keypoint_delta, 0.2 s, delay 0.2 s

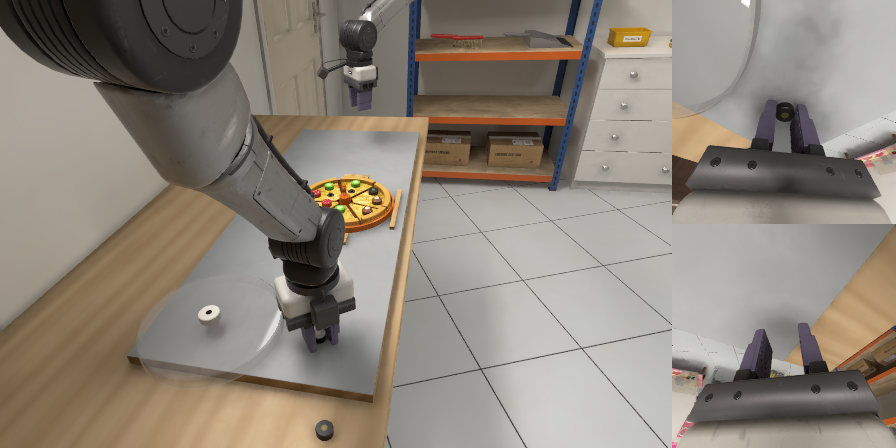R 45 368 1174, 0 100 0, -41 0 91, 35. L -52 463 429, 0 100 0, 93 0 38, 21. Base. Camera 495, -3 54 84, 100 6 0

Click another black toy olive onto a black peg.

R500500500 L500487500491500497509500504 B500500500
